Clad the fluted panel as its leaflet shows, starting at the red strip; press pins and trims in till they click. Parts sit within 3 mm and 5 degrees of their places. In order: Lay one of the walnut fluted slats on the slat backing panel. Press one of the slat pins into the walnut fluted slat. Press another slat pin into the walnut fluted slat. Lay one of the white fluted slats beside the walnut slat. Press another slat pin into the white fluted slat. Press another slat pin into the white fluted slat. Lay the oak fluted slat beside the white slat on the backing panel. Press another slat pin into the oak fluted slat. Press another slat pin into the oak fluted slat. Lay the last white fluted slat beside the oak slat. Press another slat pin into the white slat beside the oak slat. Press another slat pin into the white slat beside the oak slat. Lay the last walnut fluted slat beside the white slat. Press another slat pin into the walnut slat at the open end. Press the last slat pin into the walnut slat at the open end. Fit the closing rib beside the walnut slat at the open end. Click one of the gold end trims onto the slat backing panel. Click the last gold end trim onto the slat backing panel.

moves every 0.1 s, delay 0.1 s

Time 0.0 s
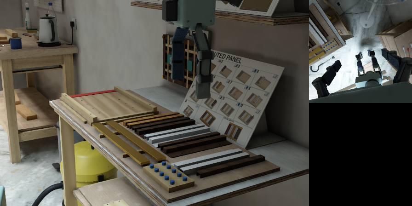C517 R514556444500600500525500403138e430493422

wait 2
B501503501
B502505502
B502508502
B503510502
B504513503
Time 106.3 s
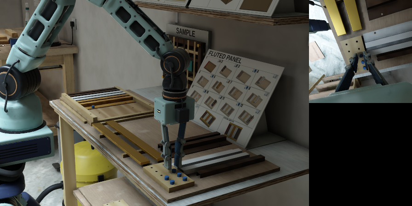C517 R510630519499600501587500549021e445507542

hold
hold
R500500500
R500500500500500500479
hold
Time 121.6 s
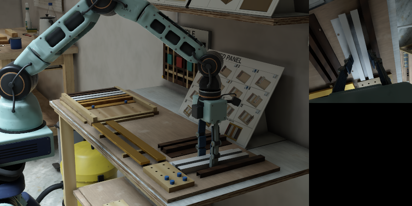C517 R537634539501600500545499411053e462521559

hold
R500495500
R500489500
R501482500
R499478502
R493475511
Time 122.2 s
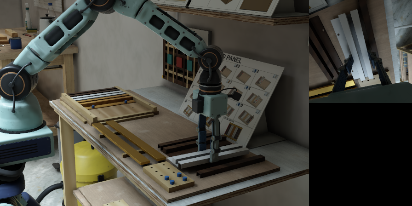C517 R537627539501600500545499411053e460518559

R486476522500498500500
R483482529500491500500
R482491531500485501500
R482497529501482501500
R483499527501481500500
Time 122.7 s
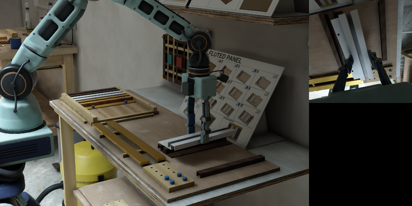C517 R528620554501600500561499421053e450510564

R484499526501481500500
R485500526500481500500
R485500526500480501500
R484499526501481500500
R484500525501481500500
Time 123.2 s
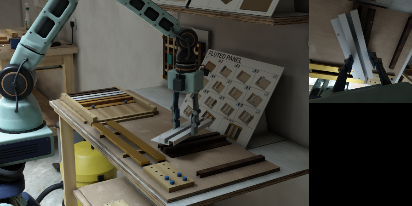C517 R520620568501600501586499448053e444505566

R484500526501481500500
R484500527501481501500
R484499526500481501500
R484499525500481500500
R485499526501481500500
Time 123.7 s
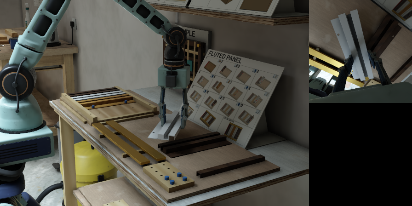C517 R511620582501600501598500482053e438502568

R485500526501480500500
R484500526501480501500
R484500526501481500500
R484499526500481500500
R484499526500481500500
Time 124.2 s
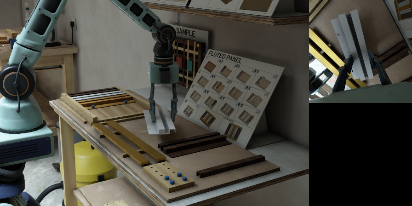C517 R503620596500600502598499519053e435500570

R484500526501481501500
R484500526501481501500
R484500526501480500500
R484499526500480500500
R484499526500481500500
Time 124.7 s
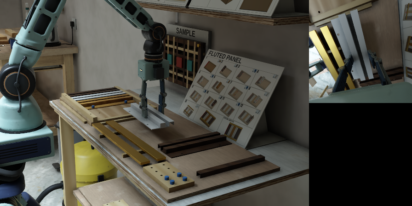C517 R494620610499600502585500553053e433500573

R485500527501481501500
R485500525501481501500
R484500526501481500500
R483500526500481500500
R484500526500480500500e499502511
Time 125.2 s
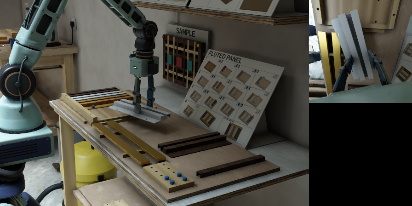C517 R487620623498600503563499578053e433500575

R485499526501480501500
R484499526501481501500
R485499525500481500500
R484500526500481500500
R484500525500481501500
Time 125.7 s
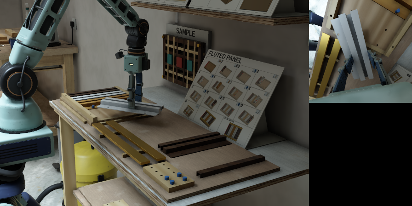C517 R477620638497600501527500596053e433502581

R484500526501481501500
R484500527501481500500
R484500526500481500500
R484499526500480500500
R484500526500480501500
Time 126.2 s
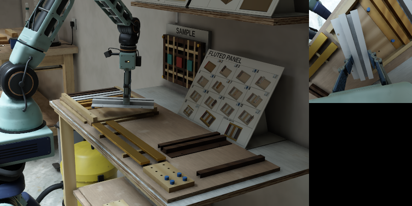C517 R469620653496600500490500600053e435505587

R485500525501481501500
R485500526501481500500
R485500524500482500500
R490500515500489500500
R497500505
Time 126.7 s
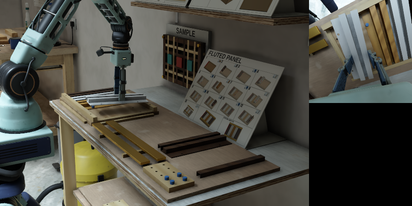C517 R462620665496600498460500592053e437509594

hold
R500500500500500500500
R499500503500498500500
R493501513500494500500
R486502522499490500500
